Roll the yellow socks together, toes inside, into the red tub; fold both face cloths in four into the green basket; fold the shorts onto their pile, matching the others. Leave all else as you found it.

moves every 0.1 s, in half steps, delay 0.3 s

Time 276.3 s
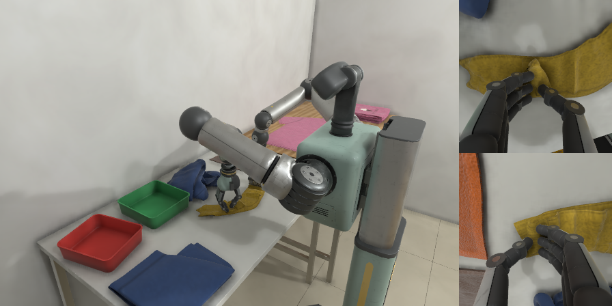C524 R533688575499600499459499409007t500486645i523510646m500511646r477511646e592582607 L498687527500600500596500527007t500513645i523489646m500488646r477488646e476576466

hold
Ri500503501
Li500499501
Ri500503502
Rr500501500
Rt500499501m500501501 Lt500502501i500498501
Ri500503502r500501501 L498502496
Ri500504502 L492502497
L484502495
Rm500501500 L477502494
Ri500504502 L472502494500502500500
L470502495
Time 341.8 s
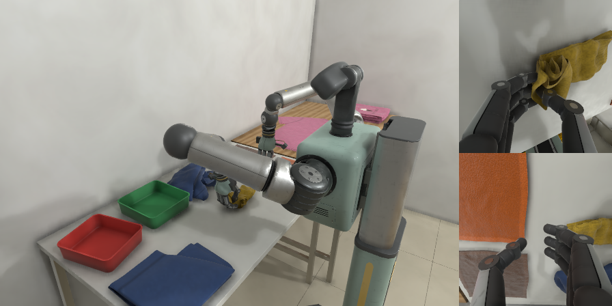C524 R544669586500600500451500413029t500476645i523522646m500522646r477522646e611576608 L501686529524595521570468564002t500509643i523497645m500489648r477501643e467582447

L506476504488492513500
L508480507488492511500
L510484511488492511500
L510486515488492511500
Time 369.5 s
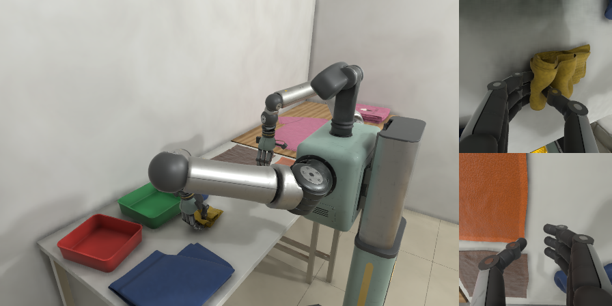C524 R544669586500600500451500413029t500476645i523522646m500522646r477522646e611576608 L471686499523595523565467569012t500518646i523489647m500488647r477489647e466588414

Lt500481491i500510496m500512495r500508497
L502502499t500484492r500505498
Lt500488495i500505498m500510496r500502499
L502502499
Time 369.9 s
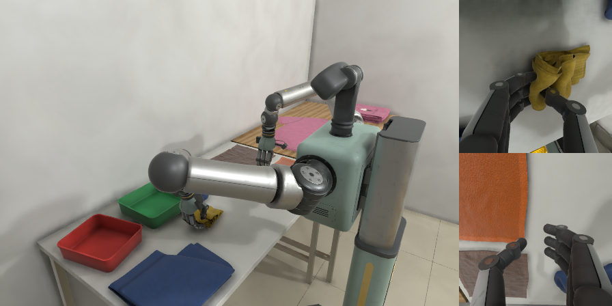C524 R544669586500600500451500413029t500476645i523522646m500522646r477522646e611576608 L471686499523595523565467569008t500514644i523494646m500488647r477494645e466588414

L502502499r500502499
L502504499r500503499
hold
L503504501
hold
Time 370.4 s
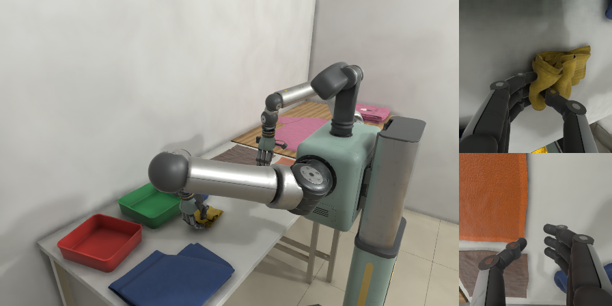C524 R544669586500600500451500413029t500476645i523522646m500522646r477522646e611576608 L471687499523595523565467569009t500514645i523494646m500488647r477493645e466588414

L502504499
L502504499
hold
hold
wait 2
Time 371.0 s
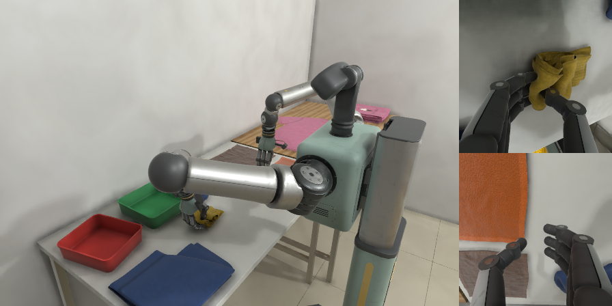C524 R544669586500600500451500413029t500476645i523522646m500522646r477522646e611576608 L471687500523595523565467569009t500514644i523494646m500488647r477493645e465588414

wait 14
L501504497
L494500488497498504500t500481491i500508496m500514494r500506497
L485496474492496506500t500477488i500511495m500516493r500509496e500506491
L475492459489496510500
L468488451486496512500t500477488m500517493
L477484463485496514500
L487484479483496515500
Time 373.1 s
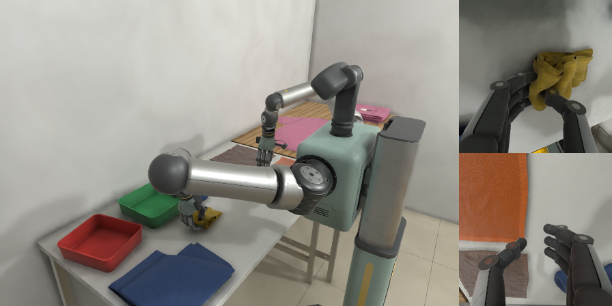C524 R544669586500600500451500413029t500476645i523522646m500522646r477522646e611576608 L468687496519596520565472571008t500514644i523494645m500488647r477494644e466588413

L496486493481498516500
L503486501481498516500
L504486503483498515500
L503486501483498515500
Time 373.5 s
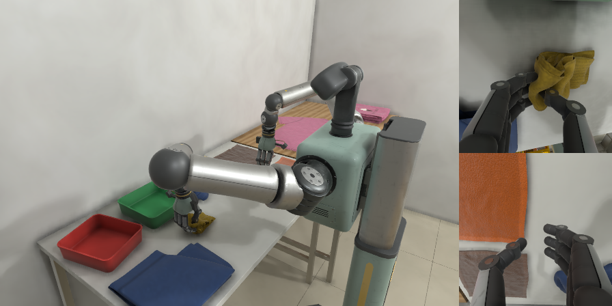C524 R544669586500600501451500413029t500476645i523522646m500522646r477522646e611576608 L463684489509599510565487575008t500513644i523495645m500488648r477495644e467585412

L503486501481496516500e508462561
L504486500480496514500e511464566
L504486500482498514500e511474562
L503488501483498515500
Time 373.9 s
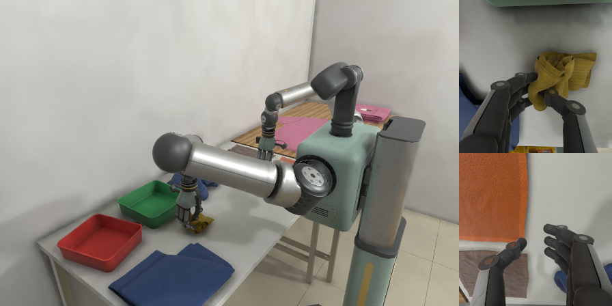C524 R544669586500600501451500413029t500476645i523522646m500522646r477522646e611576608 L463681489495600494563507577008t500512644i523495645m500487648r477495644e468577426

L504488503481498516500e517476570
L504490504482496514500e521476572
L506490508482496514500e527476576
L509492509482498514500e534474581
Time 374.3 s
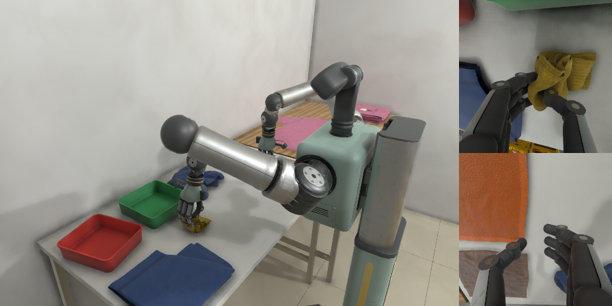C524 R544669586500600501451500413029t500476645i523522646m500522646r477522646e611576608 L464678490485597480560525576007t500512643i523495646m500487648r477495644e471571440

L509492509480498514500e542474584
L509492509480496514500e544482583
L509494509482496514500e541494576
L506494508482496514500e544496574
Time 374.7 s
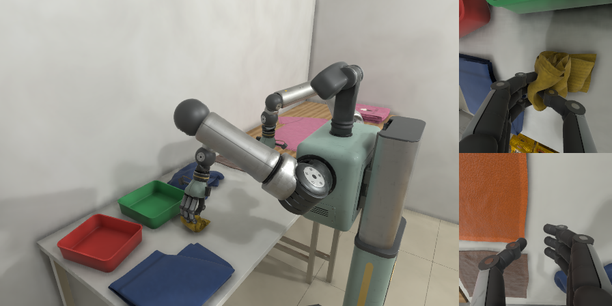C524 R544669586500600500451500413029t500476645i523522646m500522646r477522646e611576608 L465676491477592468556539573007t500511643i523495646m500486648r477495644e476567452

L506494508482498514500e552496577
L508492507482498514500e557498577
L508492507482496514500e556502570
L505494506486496512500e545512558
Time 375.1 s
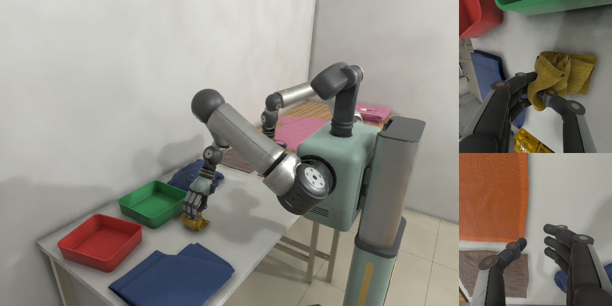C524 R544669586500600500451500413029t500476645i523522646m500522646r477522646e611576608 L466675493469584455549555568007t500511643i523495646m500486648r477495644e485564469

L504498503488498508500
L503498501492500506500
hold
hold
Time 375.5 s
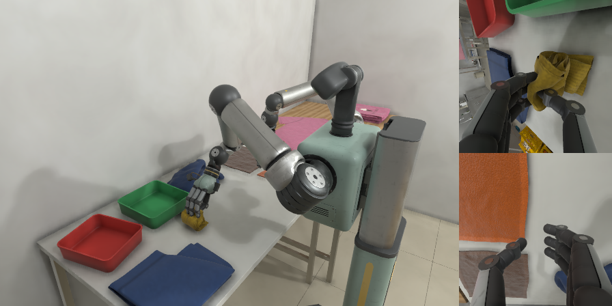C524 R544669587500600500451500413029t500476645i523522646m500522646r477522646e611576608 L467674495462573444541568561007t500510642i523495646m500486649r477495644e498565486

hold
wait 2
L498500496
hold
L500498496
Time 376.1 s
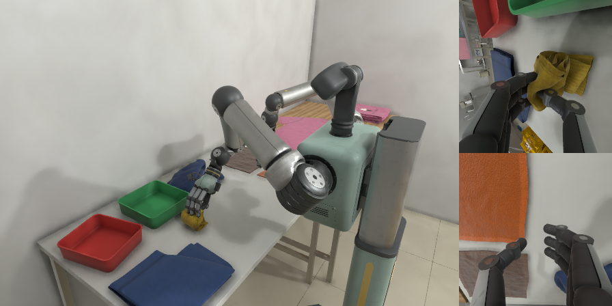C524 R544669586500600500451500413029t500476645i523522646m500522646r477522646e611576608 L467673496461572443541569559007t500510642i523495646m500486649r477495644e499565487

hold
hold
hold
hold
hold
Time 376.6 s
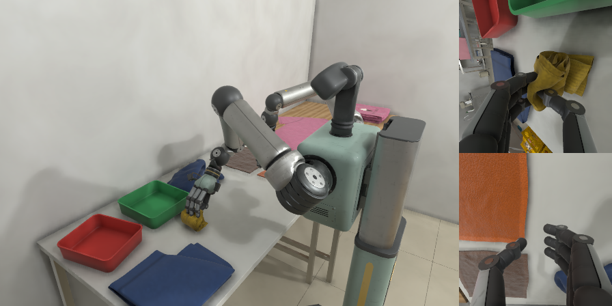C524 R544669587500600500451500413029t500476645i523522646m500522646r477522646e611576608 L467673495461572443541569559007t500510642i523495646m500486649r477495644e499565487

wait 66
L504502503498498501500
L507504510496498502500
L510508515496496502500
L512510519496496504500
L512512519496496504500
L512512519496496502500
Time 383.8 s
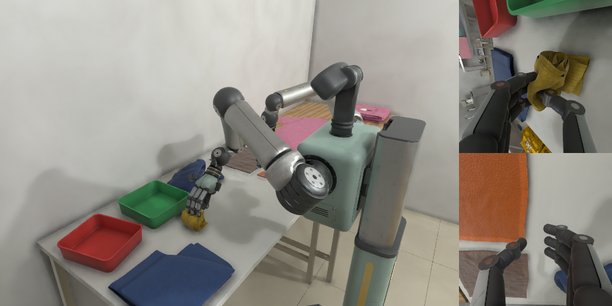C524 R544669586500600500451500413029t500476645i523522646m500522646r477522646e611576608 L468674497461571441540571559007t500510642i523495646m500486649r477495644e500567489

L512514519
L512516519501498502500
L513516516
L512516514500498500500
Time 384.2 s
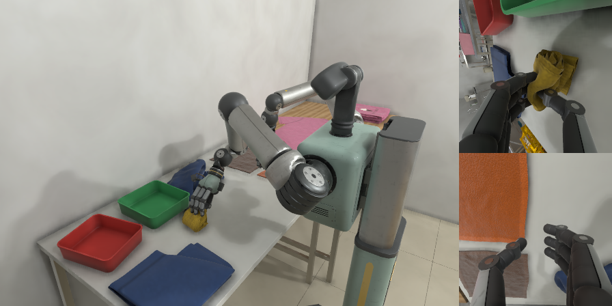C524 R544669587500600500451500413029t500476645i523522646m500522646r477522646e611576608 L470677502462568438536573558007t500510642i523494646m500486649r477495644e504572495

L509518513
L506516512
L505512506
L504510503
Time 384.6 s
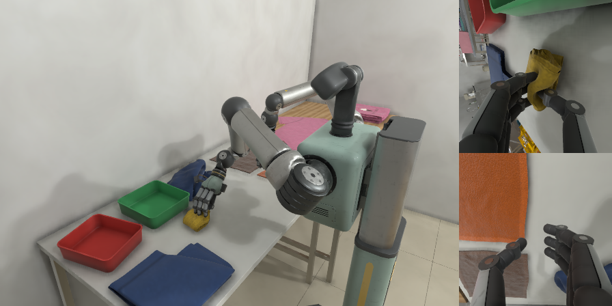C524 R544669586500600500451500413029t500476645i523522646m500522646r477522646e611576608 L473681506462568437535573558007t500510642i523494646m500486649r477495644e506578500

hold
hold
hold
hold
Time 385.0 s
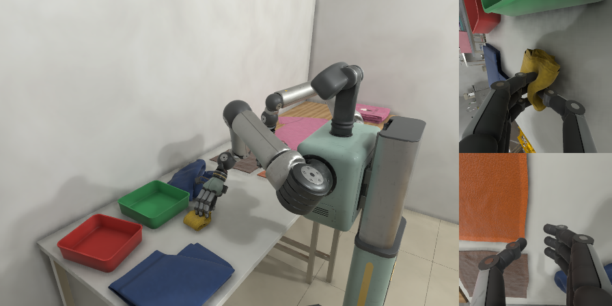C524 R544669586500600500451500413029t500476645i523522646m500522646r477522646e611576608 L474684508462568437535573558007t500510642i523494646m500486649r477495644e507581501

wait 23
L502500499505500497500
L502498499511500495500t500488494i500504497m500513494r500501499
L502498499513500491500t500504500i500491500m500500497r500490502
L503498501517500489500t500516502i500482501m500490498r500482502
L504498503519500488500t500518503i500482501m500488499r500481502
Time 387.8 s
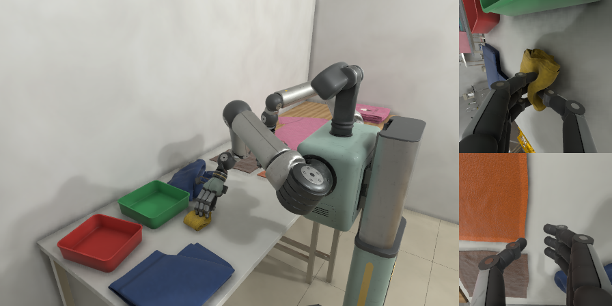C524 R544669587500600500451500413029t500476645i523522646m500522646r477522646e611576608 L474684508463570439536571560007t500510642i523494646m500486649r477495644e505579499

L504498503519500488500t500518502i500483500m500488499r500485501
L504498503521500487500t500510501i500492500m500494499r500493500
L503498501521500487500t500504500i500498500m500498500r500498500
L502498499517500489500t500499500m500501500
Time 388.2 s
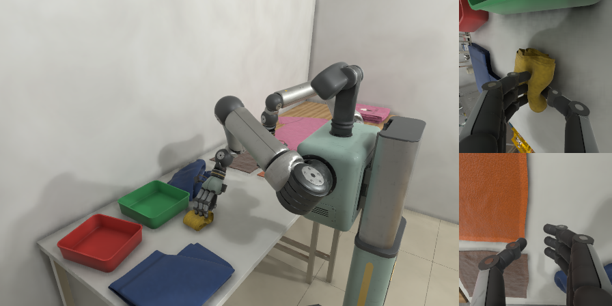C524 R544669586500600500451500413029t500476645i523522646m500522646r477522646e611576608 L475684509468579447541562567024t500520644i523480647m500479647r477480646e500574493

L502498499515500490500t500499500
L503498501512500494500t500499500
L503498501509500495500
hold
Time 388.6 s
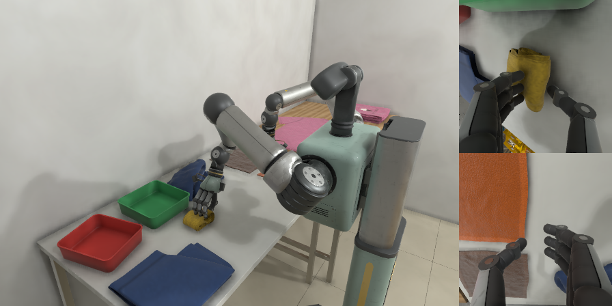C524 R544669586500600500451500413029t500476645i523522646m500522646r477522646e611576608 L475684510476589460546546575038t500529645i523473647m500473646r477474647e490569481

L501498497502500499500
L501500497
hold
hold
